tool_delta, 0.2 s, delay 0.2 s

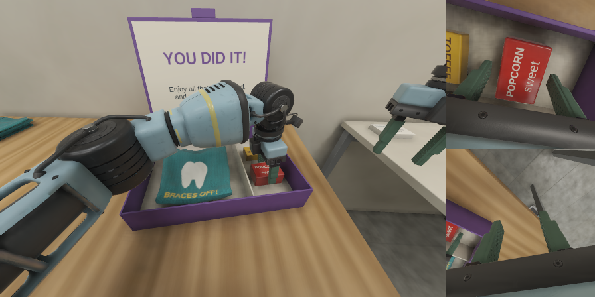R 354 191 231, -5 100 -6, 83 0 -55, 51. L 129 322 314, 14 99 1, 15 -1 -99, 78. Base. Head 3 38. Camera 367, 0 62 79, 100 0 0

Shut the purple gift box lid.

R500500500 L494500445500499500496 B500500500
